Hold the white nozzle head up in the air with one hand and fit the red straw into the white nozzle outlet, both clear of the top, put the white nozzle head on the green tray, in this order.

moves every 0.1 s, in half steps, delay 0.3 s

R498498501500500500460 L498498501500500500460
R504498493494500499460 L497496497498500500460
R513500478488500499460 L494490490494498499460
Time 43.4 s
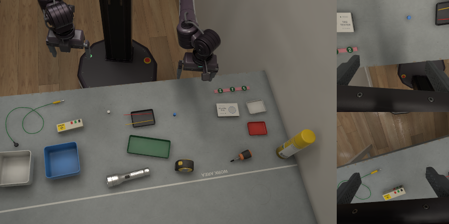C565 R439744412500600500600500498110e420711497 L552747399500600500400500502110e540707482

R526498461477500501460 L492484482490496500500
R539496445469498501460 L490482473488496499460
R539496454474490504460 L489480469486496499460
R531496470486476509460 L489478469484496498462
R527494482493468511464 L491478469484496498500
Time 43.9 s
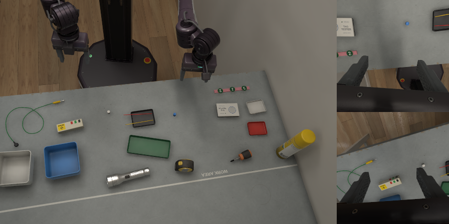C565 R443743405499599487600500498071e416711495 L551745395500600495400500500074e538707481

R529494488495466511500 L491476469484496498500
R531494489495466513500 L489476469484496498500
R529494488495466513500 L489478469484496498500
R527494488495466513500 L489478469486496499500
R529492488495466513500 L489476469486496499500
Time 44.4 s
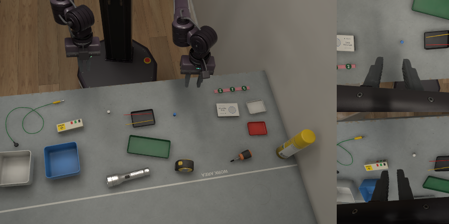C565 R453743398495597476597511523014e410710486 L549739386502598480400501496032e534707478

R531492489495466511500 L489476469484496500500
R531494489497466512500 L489478469484496500500
R529492490497466514500 L489478469484496498500
R529492490495466513500 L491476469484496498500
R529494488495466513500 L488476471484496498500
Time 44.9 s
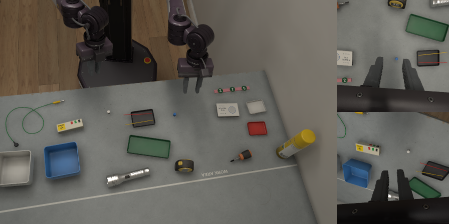C565 R461741394492595469582524552014e409707477 L546733376503594466400500492032e527707474

R531494489495466513500 L488476471484496498500
R531492489495466511500 L490478473486496499500
R531492489495468511500 L492484480490496498500
R531492489495468513500 L496490491494498499500
R531492489497466514500
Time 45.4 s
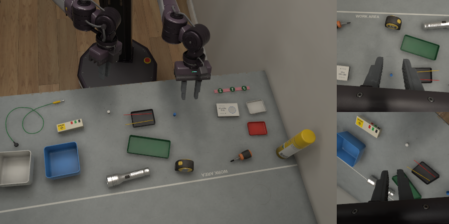C565 R471740390490592462556536574014e411703469 L544728367505588453401500488032e517705471

R533492489497466514500 L498496501
R533492489495466513500
R531494489495466513500
R529494488495466513500
R531492489497466512500
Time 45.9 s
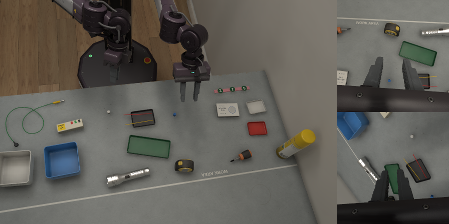C565 R480738386491589456525545586014e414698461 L543726364506586450401500487032e514705470

R531492489497466512500
R527494492495470511500
R520494494496478509500
R511496498499488504500
R504496501500496500500
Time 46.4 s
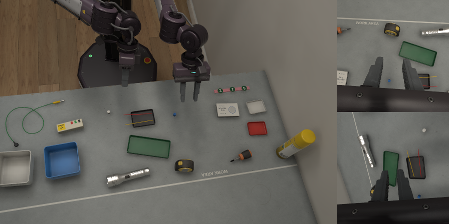C565 R489737382495587450490549587014e417692453 L543726364506586450401500487032e515705470

hold
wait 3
R495498503
R495498505 L497496503
L497496505
R497496503
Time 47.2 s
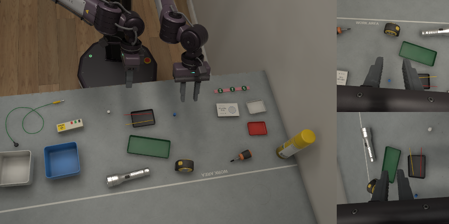C565 R492736381497586449482549585014e418689450 L543726364506586450401500487032e515705470

hold
hold
hold
R497504503e502498492 L498504501e494500490
R497514503e502508492 L498514501e494512490
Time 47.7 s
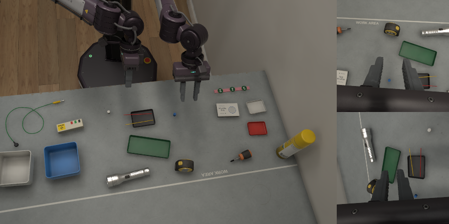C565 R491736381497586449482549585014e418689450 L543726365506586450401500487032e515705470

R498526501e501522496 L497524503e497524493
R498534501e500532498 L497532503e499532494
R497542503e499536496 L498540501e495536495
R497548503e499536496 L498546501e491538496
R498546501e499536496 L497544503e493538496
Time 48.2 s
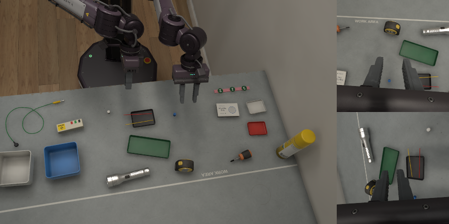C565 R491741381497586449482549585014e418692450 L543730365506586450401500487032e514708470

R498538501e501536496 L497540503e497538495
R498536501e500538498 L500538502e499538494
R500536502e500538498 L500538502e499538494
R499540504e500538498 L497538503e497538495
R499536504e501536496 L497536503e499538496
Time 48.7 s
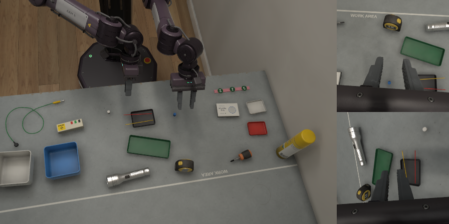C565 R491753381497586449482549585014e417703450 L543743365506586450401500487032e513719470

R498538501e501536496 L498536501e499538494
R498538501e500538498 L498538501e499538494
R498536501e500538498 L498536501e499538494
R498536501e500538498 L499536504e499538496
R499538504e500536498 L499536504e499538496
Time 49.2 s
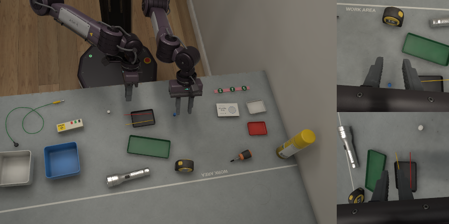C565 R491765381497586449482549585014e417714449 L543754365506586450401500487032e513730470

R499538504e501536496 L497538503e499538496
R498538501e501536496 L498538501e499538496
R498538501e500538498 L498538501e499538496
R498538501e500538498 L500538502e499536496
R498536501e500536498 L500536502e497536495
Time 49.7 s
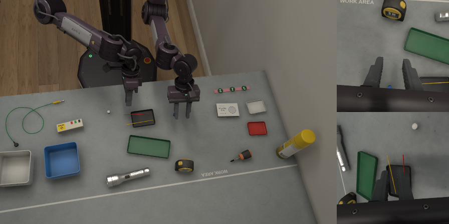C565 R491776382497586449482549585014e417725450 L543766365506586450401500487032e513742470

R497534503e500536498 L497534503e499536494
R497528503e502538499 L497528503e506538493
R498520501e504532499 L498518501e510532492
R500508502e502516499 Le506514493
L500498502
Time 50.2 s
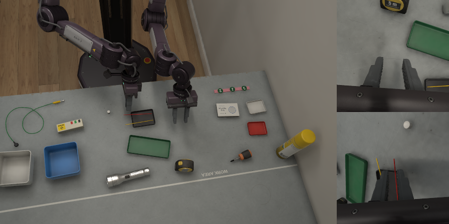C565 R491787382497586449482549585014e417737450 L543776365506586450401500487032e513753470

hold
hold
hold
R497514493
R497526485
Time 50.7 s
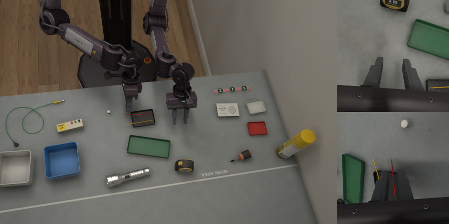C565 R491788382497586449482549585014e418741450 L543778365506586450401500487032e514757470

R496528481
R498526483
R498514491498498500500
hold
R499498504500500500500
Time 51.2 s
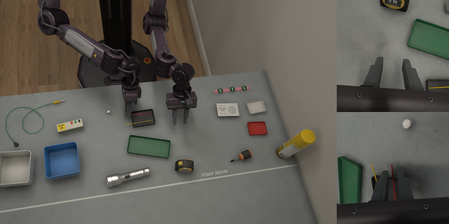C565 R491794378496586449482549585014e418739448 L543778365506586450401500487032e514757470

R499500504500500500486
hold
R498498501
hold
hold
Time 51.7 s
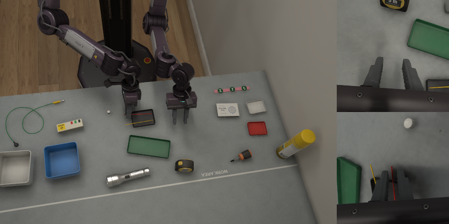C565 R491795377497586449481550585014e418738447 L543778365506586450401500487032e514757470

hold
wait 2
R498476501
R496450501
R486434499492496500500
R473430494484490500500
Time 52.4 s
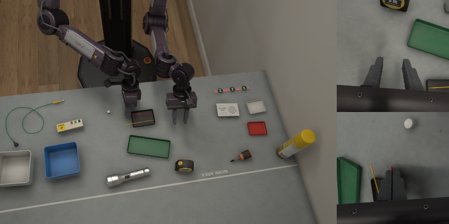C565 R491795377497586449481550585001e417738447 L543778365506586450401500487032e514757470

R458436486477484501500
R449446482473480502500
R447452482470480503500
R447452482469480503500
R448452484469478501500
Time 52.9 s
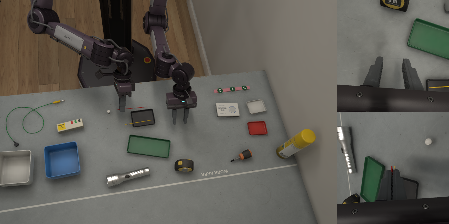C565 R484778375502578437473561575001e409738446 L543778365506586450401500487032e514757470

R448450486471478501500 L495498503
R448450486471478501500 L478502507502498500500
R450452486471478501500 L458504513502496500500
R450452486469480501500 L432506517504494501500
R450450486469480501500 L413508521506490501500
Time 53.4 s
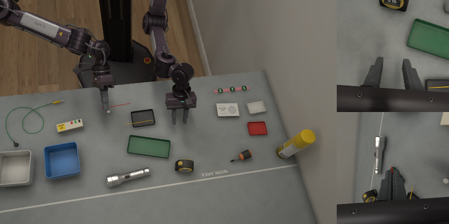C565 R470764370515557419459578547001e381720441 L542778365506586450401500487032e514757470

R448450486469478501500 L407510522508490502500
R449450488469478501500 L405510521508492502500e532494485
R451450489469480501500 L405510521507492504500e537492484
R451450489469480501500 L406512523507490504500e532490479
R451448489469478501500e460500540 L408510524506490501500e517486471
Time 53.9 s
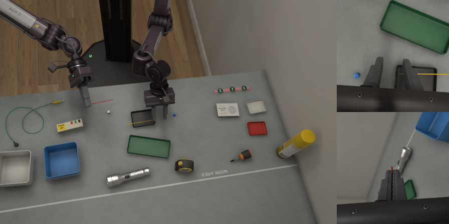C565 R455751366532532411451586513001e363698445 L520781370509589455402500480032e520758471

R451448491469478503500e461506542 L407508522506492501500e499482469
R448452492469480503500 L404508523507492504500e482484469
R451452491469480501500 L404510523507490504500e470486470
R453450491469478501500 L405508521507492504500
R454452494471478501500 L411508521507492504500
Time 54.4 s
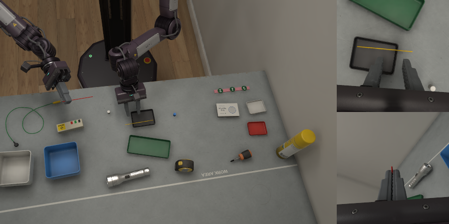C565 R441737362549507413450584478001e351694456 L494785376512592462404500471032e528754465

R464462496477484501500 L434514518
R476472498484488500500e493512511 L462518512501498502500
R490484500 L486514509501498502500
R500494502496498501500
hold
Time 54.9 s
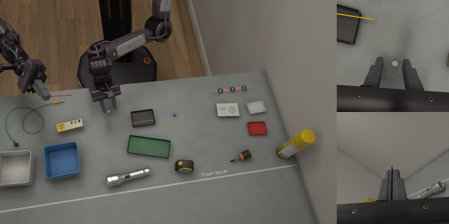C565 R429725360564487424455574449001e346693463 L471789381513594468407501464032e519751458

hold
hold
hold
R504498501
R506496501 L504498501
hold
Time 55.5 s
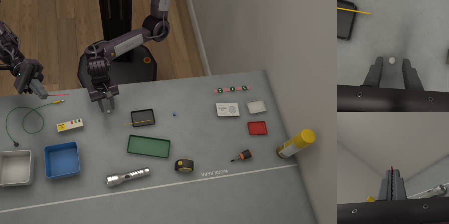C565 R428724360566485426456572446001e346695464 L470790381513594468407500463032e516751459

R503498503
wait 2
R503498503 L503510503500504500500
L503522503500510500500
L503526503500510500500
L501524502498510500500
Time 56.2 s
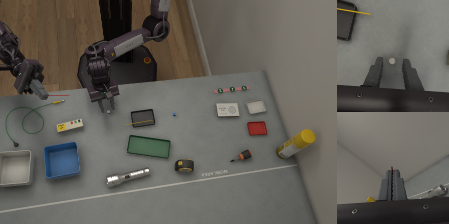C565 R428724360566485426456572446001e346695464 L470790381513594468407500463032e516751459

L502514500
hold
L501498502500500500500
L503498503500500500468
L503498503
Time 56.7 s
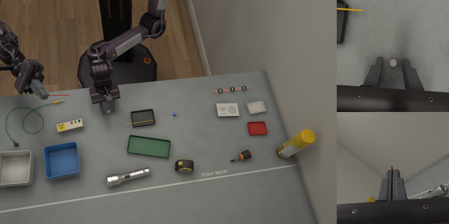C565 R428724360566485426456572446001e346695464 L471796381510594467404500471032e513755466

hold
hold
hold
hold
hold
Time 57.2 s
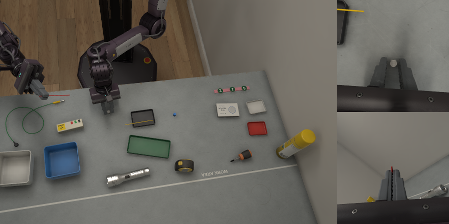C565 R428724360566485426456572446001e346695464 L471796381510594467404500471012e513755466

hold
L502476500
L502454500500498502500
L502452499498488508500
L503462497497478514500
L503466497496472518500
L503466495494470519500
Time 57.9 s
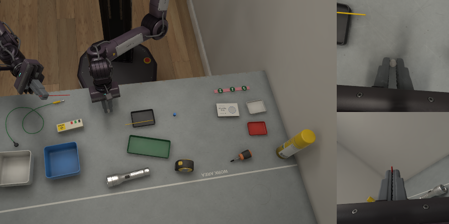C565 R428724360566485426456572446001e346695464 L471791381510594467405500470011e516753463

L503468495494470519500e500500498
L503468495496470518500e502500500
L503468495496470518500e499498498
L503466495494472519500e497498497
L503468495494472519500e499500498
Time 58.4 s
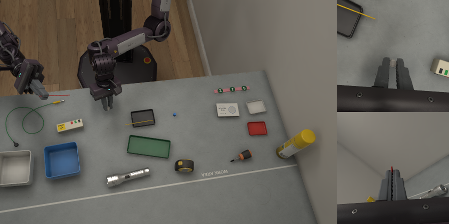C565 R428724360566485426456572446001e346695464 L471782379504593464417483447011e518752460

L504468493494470517500e499498498
L506468493494470517500e499498496
L505466495494472519500e497496493
L503466495495472519500e497496493
L504466493496470518500e499496496
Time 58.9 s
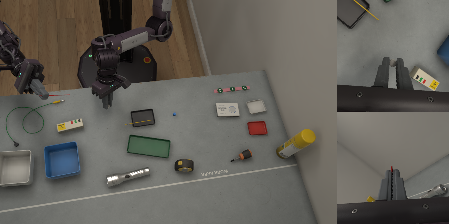C565 R428724360566485426456572446001e346695464 L471774377498592460439468428011e519751459

L506468493494470517500e499498498
R503498503 L505466495494470519500e499498498
R511496505499502498500 L503466495494470519500
R519494505495506495500 L504466493494472519500
R530492505490508490500 L506468493494472517500e500496492
